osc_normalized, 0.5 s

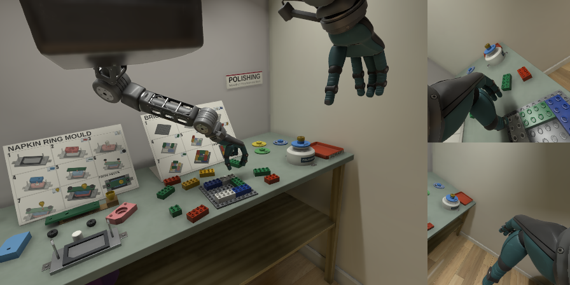R 389 -113 354, 0 0 -100, 100 0 0, 96, tips 15 -12 123, 21 106 124, 4 106 125, -13 107 122. L 384 296 62, 0 0 -100, -100 -4 0, 46, tips 15 -16 124, 24 -77 125, 6 -77 125, -10 -40 66. Base. Camera -63 -375 430, 45 84 -32, 86 -50 -9

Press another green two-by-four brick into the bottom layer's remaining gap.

[0.000, 0.000, 0.000, 0.000, 0.000, 0.000, -1.00, 0.000, 0.000, 0.000, 0.000, 0.000, 0.000, 0.000, 0.000, 0.000, 0.000, 0.000, 0.000, 0.352, 0.563, -0.010, -0.015, -0.002, 0.279, 0.04, 0.000, 0.000, 0.000, 0.000, 0.000, 0.000, 0.000, 0.000, 0.000, 0.000, 0.000, 0.000, 0.000, 0.000, 0.000]
